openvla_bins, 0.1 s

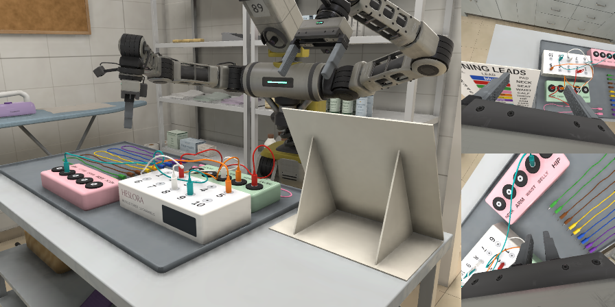R -286 -85 1101, -12 97 22, -26 -24 93, 21. L 157 -177 845, -46 87 -17, -64 -19 75, 110. Base. Camera 388, -2 -97 -26

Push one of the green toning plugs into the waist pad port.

120 129 134 129 151 130 49 128 128 128 128 128 128 255 128 128 128
